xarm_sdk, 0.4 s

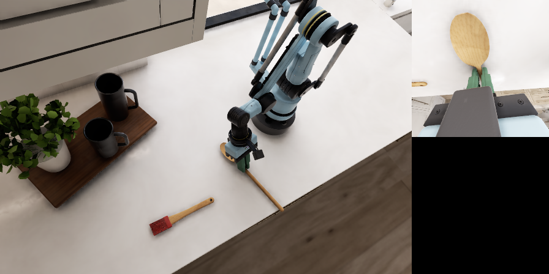R 210 124 17, -8 42 -90, -98 -20 0, 10. Camera 570 300 848, -32 -35 -88, -87 48 12
arm.set_servo_cartesian([210.4, 124.2, 17.3, -179.8, 25.2, -78.2])
arm.set_gripper_position(90)

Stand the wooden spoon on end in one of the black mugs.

arm.set_servo_cartesian([215.8, 121.0, 31.7, -177.6, 24.5, -77.0])
arm.set_gripper_position(0)
